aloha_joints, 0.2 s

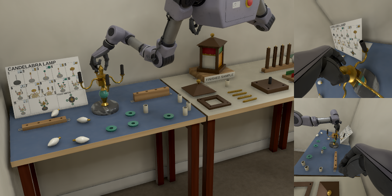R joints 4 47 129 83 -83 -6, 394 -256 376, -21 25 -94, 66 75 5, 0, tips 15 41 124, 21 51 125, 5 49 125, -12 41 60, -27 39 55. L joints 24 -5 81 -30 -78 44, 591 302 253, 0 -1 -100, -72 -70 0, 32, tips 15 -23 125, 23 -71 125, 5 -71 125, -11 -40 66, -27 -37 60. Torso joints 710. Base. Camera -943 1234 831, 71 -58 -40, -65 -76 -5
[0.415, -0.090, 1.421, -0.526, -1.365, 0.775, 0.34, 0.015, -0.023, 0.125, 0.023, -0.071, 0.125, 0.005, -0.071, 0.125, -0.011, -0.040, 0.066, -0.027, -0.037, 0.060, 0.070, 0.825, 2.247, 1.443, -1.449, -0.104, 0.00, 0.015, 0.041, 0.124, 0.021, 0.051, 0.125, 0.005, 0.049, 0.125, -0.012, 0.041, 0.060, -0.027, 0.039, 0.055, 0.710, 0.000, 0.000, 0.000]

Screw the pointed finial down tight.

[0.534, -0.136, 1.193, -0.736, -1.539, 1.263, 0.33, 0.015, -0.023, 0.125, 0.022, -0.071, 0.125, 0.005, -0.070, 0.125, -0.012, -0.040, 0.065, -0.027, -0.037, 0.060, 0.071, 0.824, 2.246, 1.444, -1.448, -0.104, 0.00, 0.015, 0.044, 0.123, 0.021, 0.049, 0.124, 0.005, 0.049, 0.124, -0.011, 0.041, 0.060, -0.027, 0.039, 0.055, 0.710, 0.000, 0.000, 0.000]
